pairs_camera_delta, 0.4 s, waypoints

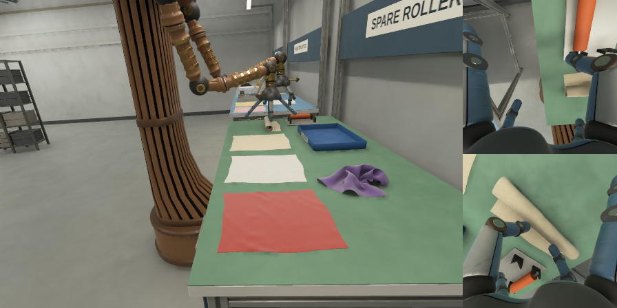R 240 -225 1458, 7 93 35, 8 -35 93, 62, tips 0 -40 179, 146 0 157, 1 41 180, -146 0 158. L 336 -354 1631, 7 94 34, 58 24 -78, 140, tips 0 80 178, 140 0 163, 0 -79 179, -146 0 157. Base. Camera 1186, -7 -94 -34

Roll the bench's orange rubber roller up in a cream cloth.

R: position x=-33 y=+0 z=+3 rotation rx=-0.1 ry=-0.1 rz=+0.1 grip=-2 thumb thumb_x=+0 thumb_y=+0 thumb_z=+0 index index_x=+0 index_y=+0 index_z=+0 middle middle_x=-1 middle_y=-1 middle_z=-1 ring ring_x=+0 ring_y=+0 ring_z=+0 | L: position x=+0 y=+0 z=+0 grip=+1 thumb thumb_x=+0 thumb_y=+0 thumb_z=+0 index index_x=+6 index_y=+0 index_z=-6 middle middle_x=+0 middle_y=+0 middle_z=+0 ring ring_x=+0 ring_y=+0 ring_z=+0 | base forward=+0 left=+0 turn_left=+0.0
